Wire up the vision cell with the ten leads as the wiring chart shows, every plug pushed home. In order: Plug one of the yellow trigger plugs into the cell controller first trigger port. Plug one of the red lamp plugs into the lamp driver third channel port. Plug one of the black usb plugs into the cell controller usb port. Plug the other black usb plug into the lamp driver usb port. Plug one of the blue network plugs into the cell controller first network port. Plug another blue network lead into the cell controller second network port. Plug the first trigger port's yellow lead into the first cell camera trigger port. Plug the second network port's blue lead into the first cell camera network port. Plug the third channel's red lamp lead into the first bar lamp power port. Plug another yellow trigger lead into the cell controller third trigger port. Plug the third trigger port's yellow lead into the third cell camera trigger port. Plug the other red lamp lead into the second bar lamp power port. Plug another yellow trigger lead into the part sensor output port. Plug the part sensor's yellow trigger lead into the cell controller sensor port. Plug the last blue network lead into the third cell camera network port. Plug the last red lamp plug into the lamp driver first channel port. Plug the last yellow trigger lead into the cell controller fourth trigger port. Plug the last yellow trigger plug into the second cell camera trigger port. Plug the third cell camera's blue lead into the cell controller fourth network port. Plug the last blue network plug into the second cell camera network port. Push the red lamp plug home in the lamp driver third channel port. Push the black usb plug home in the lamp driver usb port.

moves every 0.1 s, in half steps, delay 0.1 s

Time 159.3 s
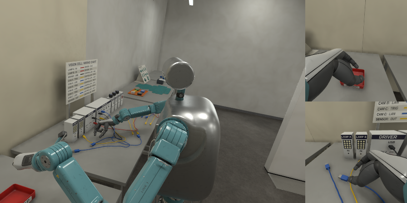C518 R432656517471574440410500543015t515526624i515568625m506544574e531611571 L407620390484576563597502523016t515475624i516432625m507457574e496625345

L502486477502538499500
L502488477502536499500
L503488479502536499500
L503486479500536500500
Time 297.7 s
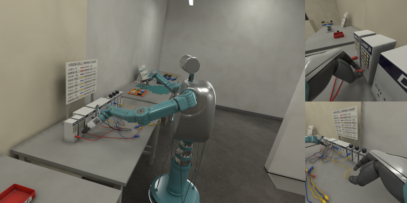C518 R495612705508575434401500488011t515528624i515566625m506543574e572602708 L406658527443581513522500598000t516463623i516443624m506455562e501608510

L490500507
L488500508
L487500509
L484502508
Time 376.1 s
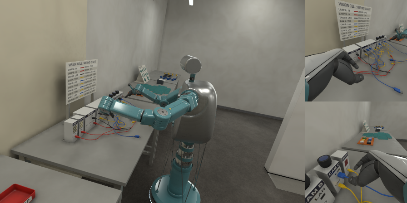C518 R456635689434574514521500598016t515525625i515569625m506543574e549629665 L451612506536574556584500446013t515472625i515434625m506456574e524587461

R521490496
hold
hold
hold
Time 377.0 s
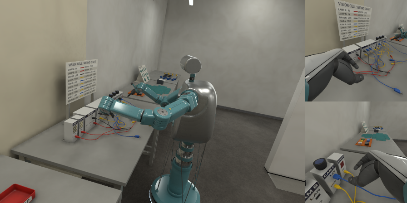C518 R460632689434574515522500598016t515525625i515569625m506543574e551630668 L451612508536574557584500446013t515472625i515434625m506456574e523587464

B516451500
B518448501
B517451501
B514458500
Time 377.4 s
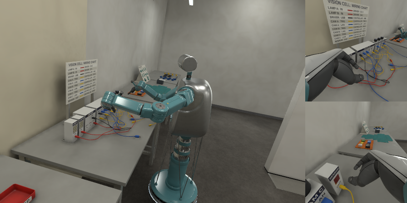C518 R458632712434574514521500598016t515525625i515569625m506543574e549630690 L449612530536574556584500446013t515472625i515434625m506456574e521587485

B510469500
B506482500
hold
hold
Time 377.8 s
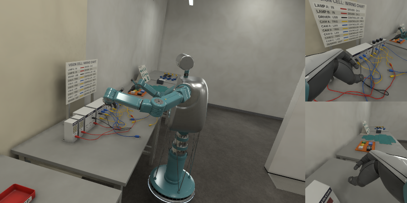C518 R457632728434574514521500598016t515525625i515569625m506543574e547630705 L448611546536575556584500446013t515472625i515434625m506456574e520587501

hold
hold
hold
hold
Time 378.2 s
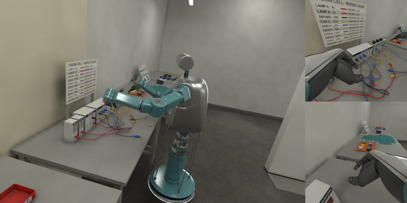C518 R457632727434574514521500598016t515525625i515569625m506543574e547630705 L448612545536574556584500446013t515472625i515434625m506456574e520587500

hold
R504498502500494500500 L504506517500494500500
R509496506500486500500 L510514537500488500500
R515492509500478500500 L515522552500482500500
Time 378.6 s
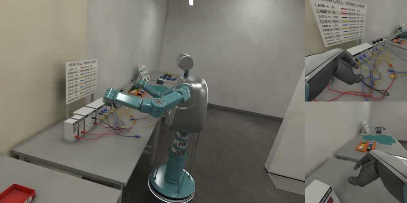C518 R457632727434574513520500598016t515525625i515569625m506543574e548630705 L448612546535574557585500448013t515472625i515434625m506456574e521587500

R518488510500472500500 L516528564500476500500
R522488512500468500500 L517532577500472500500
R523486513500466500500 L519536588500470500500
R523486513500464500500 L522536591500470500500
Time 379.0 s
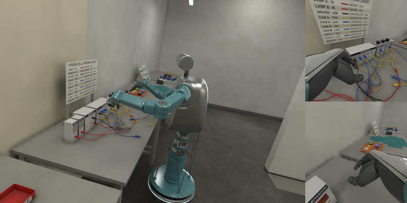C518 R460630728433574501501500600016t515525625i515569625m506543574e555632712 L450618560526575561593499462013t515472625i515434625m506456574e527587495

R523486513500464500500 L522536588501470502500
R522488512500464500500e548488547 L526536586501470502500
R522486512500464500500 L530534586502470499500
R520486513500464500500 L533534586502470499500
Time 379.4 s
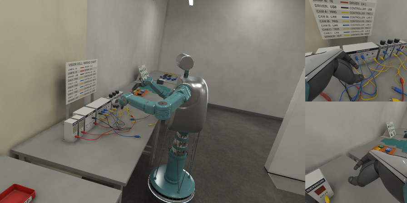C518 R465627730435574483474500597016t515525625i515569625m506543574e565631721 L455626579511575565599500483013t515472625i515434625m506456574e528588495

R520488513500464500500 L534536585500468500500
R522486512497464499500 L536534584501468502500
R523486513497464499500 L539534582501468502500
R522486515500464500500 L546534580501468502500e466578568
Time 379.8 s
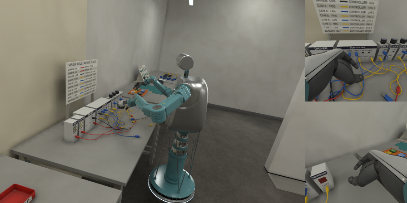C518 R470624732442574467450500587016t515525625i515569625m506543574e573627730 L462633598497575566600499505013t515472625i515434625m506456574e522598502

R520486513500464500500 L547534579501468502500
R519486511500464500500 L550534580500468500500
R519488511500464500500 L553536577500470500500
R520488513500464500500 L552538579498470501500e493580617
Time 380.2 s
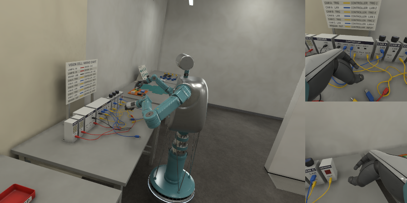C518 R475621734453575453429500570016t515525625i515569625m506543574e579622736 L472641615482574565596499528013t515472625i515434625m506456574e516616519

R522486512500462500500 L548544576498470501500e503570620
R522486512500462500500 L535546563498474501500e510554603
R519486511500464500500 L522546548500478500500e517540577
R518486510499464498500 L508540531e514522546
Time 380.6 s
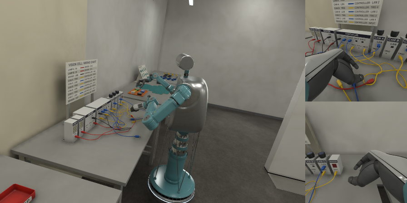C518 R480619737468575442412500548016t515525625i515569625m506543574e581617740 L481649630468574559588500547013t515472625i515434625m506456574e517631543

R518486510499464498500 L498532518500496500500
R520486508500464500500 L496518508
R520486508500464500500
R521486510500464500500 L500500500
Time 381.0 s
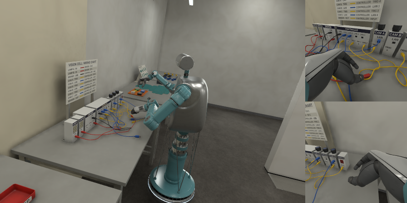C518 R485616738484575435403500524016t515525625i515569625m506543574e577612742 L481656635465574557585500552013t515472625i515434625m506456574e519634549

R518486510500464500500
R517488508500468500500
R513490506500474500500
R511494505500480500500
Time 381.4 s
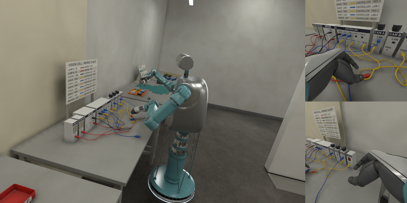C518 R490613740501574433400500498016t515525625i515569625m506543574e570607743 L481656635465574557585500552013t515472625i515434625m506456574e519634549

R507496503500486500500
hold
hold
L493504512t500499500i500501500
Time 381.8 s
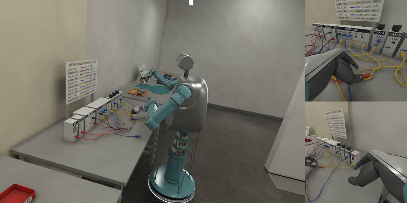C518 R491612741508574433401499488016t515525625i515569625m506543574e567604743 L481656635465574557585500552013t515472625i515434625m506456574e519634549

L485512522t500496499i500503500
R501500502 L480522528t500499500i500501500
L483530528499502498500
L489534519
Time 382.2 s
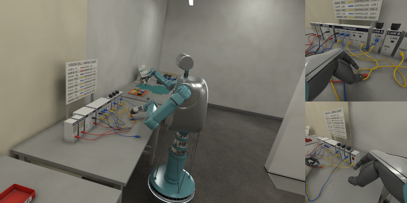C518 R491612741508574434401500488016t515525625i515569625m506543574e567604743 L479659638465574557585500552010t515470624i515435625m506456574e518635552

L495532511
L498526504e503502501
R500500500500498500500 L500518500e499500498
L499510498
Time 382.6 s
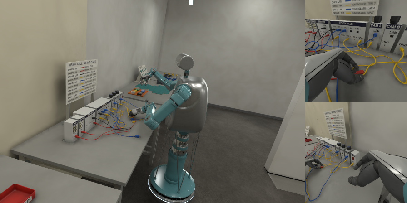C518 R492612741508574434401500488016t515525625i515569625m506543574e567604743 L477665641466575557586500551011t515471625i515435625m506456574e519636555

hold
hold
Lt499497500i500502500
Lt499495500i500504500
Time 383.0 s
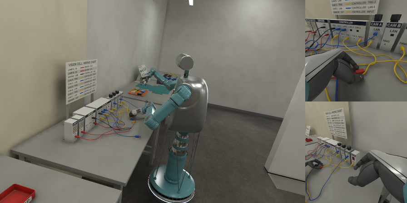C518 R492612741508574434401500487016t515525625i515569625m506543574e567604743 L477666641466574558586500551011t516471625i515435625m506456574e519636554

hold
Li500504500
Lt500487496i502511497m500500499
Lt501476491i504522492m500500497
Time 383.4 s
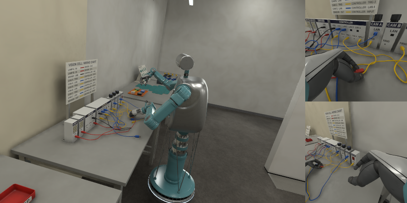C518 R492612741508574434401500487016t515525625i515569625m506543574e567604743 L477666641466575557586500551006t516468625i515439625m506456574e519636554

Lt502472488i505525489
Lt501480492i503518492m500500497
Lt501486495i502513495m500500497
Lm500500497
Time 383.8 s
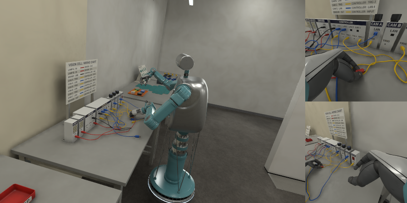C518 R492612741508574434401500487016t515525625i515569625m506543574e567604743 L477666641466575557586500551000t516463624i516442624m506456571e519636554

Lm500500497
L501496497m500500497
L500492493
L500482488m500500497
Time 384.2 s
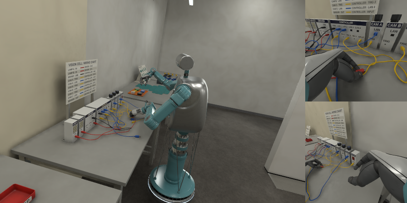C518 R492612741508574434401500487016t515525625i515569625m506543574e567604743 L477666641466575557586500551000t516463624i516442625m507456567e519636554

L500470488
L499460496
L501456497m500500497
L499460498e487488502
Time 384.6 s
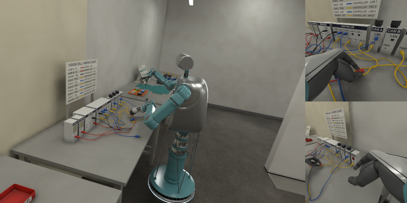C518 R492612741508574434401500487016t515525625i515569625m506543574e567604743 L477659639466575557586500551000t516463624i516442625m507456565e518635552

L499470498e487488502
L500484500
hold
L500500500
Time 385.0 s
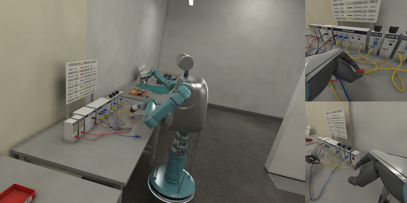C518 R492612741508574434401500487016t515525625i515569625m506543574e567604743 L477654639466575557586500551000t516463624i516442625m507456563e516633553

hold
hold
hold
hold
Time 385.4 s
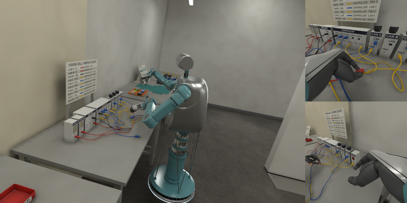C518 R492612741508574434401500487016t515525625i515569625m506543574e567604743 L477654639466575557586500551000t516463624i516442625m507456563e516633553

hold
hold
hold
hold
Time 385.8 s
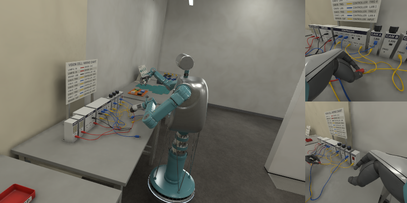C518 R492612741508574434401500487016t515525625i515569625m506543574e567604743 L477654639466575557586500551000t516463624i516442625m507456563e516633553

hold
hold
hold
hold
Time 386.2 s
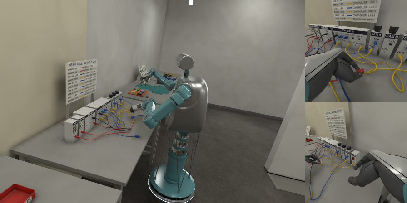C518 R492612741508574434401500487016t515525625i515569625m506543574e567604743 L477654639466575557586500551000t516463624i516442625m507456563e516633553

hold
hold
hold
hold
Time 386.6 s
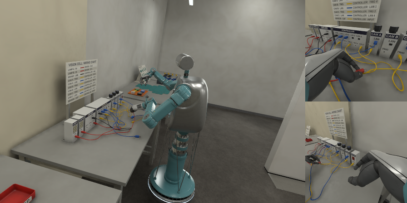C518 R492612741508574434401500487016t515525625i515569625m506543574e567604743 L477654639466575557586500551000t516463624i516442625m507456563e516633553

hold
hold
L483496489500498500500
L467492476500496500500
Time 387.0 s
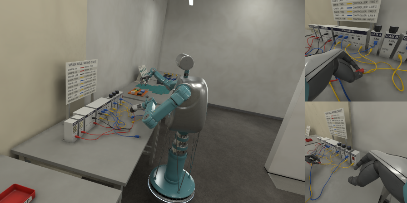C518 R492612741508574434401500487016t515525625i515569625m506543574e567604743 L477654638466575557586500551000t516463624i516442625m507456563e516633553

L453490464500492500500
L444488455500492500500
L439482440498490501500e486474457
L440480427500488500500e486472447
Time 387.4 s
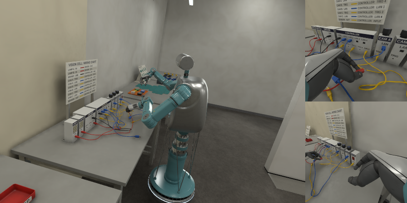C518 R492612741508574434401500487016t515525625i515569625m506543574e567604743 L466652630463575555583500556000t516463624i516442625m507456563e515631548

L453480414500486500500e497474437
L469480405500486500500e507478431
L488478402500486500500e517478427
L506482400499484498500e523480425
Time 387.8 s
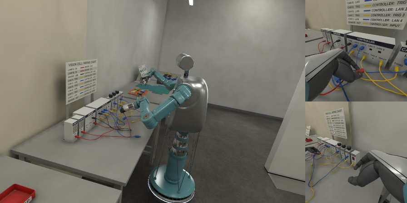C518 R492612741508574434401499487016t515525625i515569625m506543574e567604743 L457647611458575552577500564000t516463624i516442625m507456563e514625535

L524488403497484499500e531480427
L537492406498484501500t501482493i503517493m500499500e537480428
L541494406500484500500t502478491i504520491e541474428
L538498405499484498500t502475489i504523489e543466427
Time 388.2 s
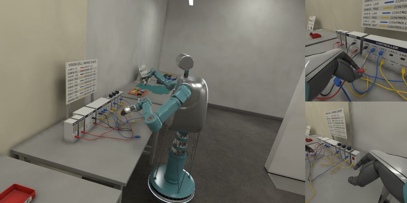C518 R492612741508574434401499487016t515525625i515569625m506543574e567604743 L463645590452575546569500572000t516463624i516442625m507455563e520620519

L524498403499484498500t503472487i504526487e545454427
L512500399499486498500t504470485i500529484e545442427
L501500396499486498500t507472486i502528485e543430431
L492500397498486501500t507478491i503521491m500500499e540422438
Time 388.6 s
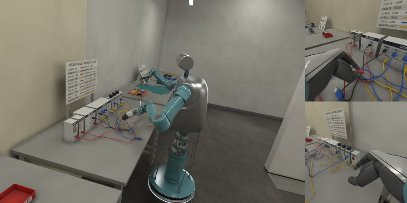C518 R492612741508574434401500487016t515525625i515569625m506543574e567604743 L467644569448575540561500579000t513462623i517442624m507455563e530611503

L486498399498486501500t506485495i502514495
L482500399499486498500t505487496i501513495
L470500403499486498500i500514494
L458500408499486498500t503486495m500500501
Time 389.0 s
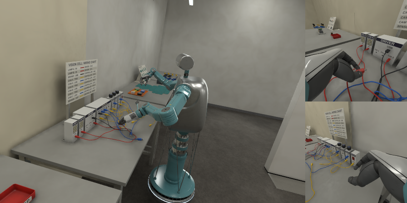C518 R492612741508574434401499487016t515525625i515569625m506543574e567604743 L464644547444576534553500585000t517463624i517442625m507455562e538594492

L444500415499486498500t502484494i502515494
L434498421500486500500
L424500432500484500500t501480492i502518492
L418504448498482501500t501477490i503521491
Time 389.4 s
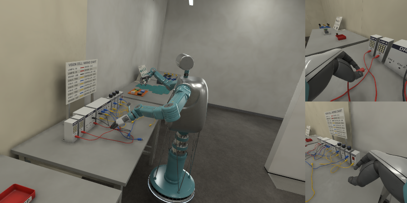C518 R492612741508574434401500487016t515525625i515569625m506543574e567604743 L451644529442576528543500590000t518463624i517442625m507455563e540587490

L416510488497482499500t502474488i504524489
L417514531499482498500t502471486i505527487e432586561
L423520565500482500500t502468484i506530484e421584580
L429522578498482501500i506531483
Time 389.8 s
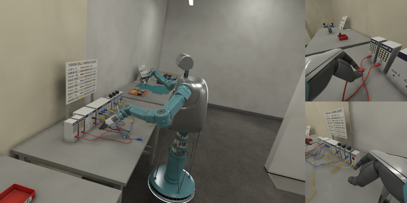C518 R492612741508574434401500487016t515525625i515569625m506543574e567604743 L433647528439577521531499595000t518462623i517442625m507455563e531600497

L437526572498482501500
L443530559498484501500
L451534542498490501500
L459534525500494500500
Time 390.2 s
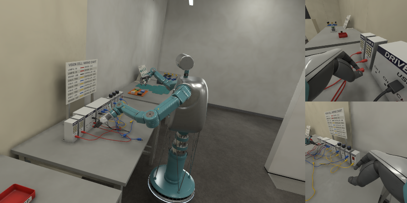C518 R492612741508574434401500487016t515525625i515569625m506543574e567604743 L420653542437577513520500598000t518462624i516442625m507455563e516613517

L472526511500496500500
L482518505
L492508503t502472486i506528485
Lt500479491i504522490m500500499
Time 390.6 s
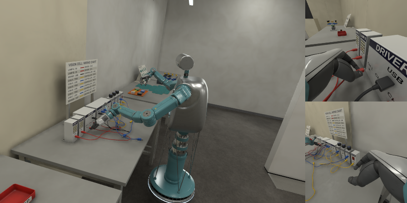C518 R492612741508574434401500487016t515525625i515569625m506543574e567604743 L414658544437577511518500598000t518462624i516442625m507455563e511616526

L500500500t500486495i503515495
Lt499487495i502514495
hold
Lm500500501
